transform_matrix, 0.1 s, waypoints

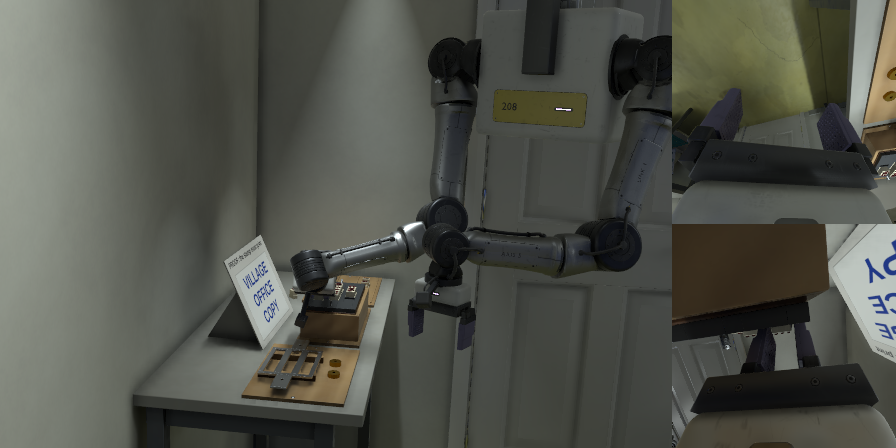R 273 -439 100, -75 -43 -50, 50 -87 0, 26. L 449 -2 139, 0 0 -100, 0 -100 0, 94. Base. Camera 1644 666 612, -78 -60 -19, -62 79 3
right matrix: 0.437 0.500 -0.748 0.273 0.247 -0.866 -0.434 -0.439 -0.865 0.005 -0.503 0.100; gripper: 0.026
left matrix: 1.000 0.000 0.000 0.449 0.000 -1.000 0.000 -0.002 0.000 0.000 -1.000 0.139; gripper: 0.094
base: 0.000 0.000 0.000

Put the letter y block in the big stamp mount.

right matrix: 0.433 0.499 -0.751 0.274 0.246 -0.867 -0.434 -0.438 -0.867 0.003 -0.498 0.108
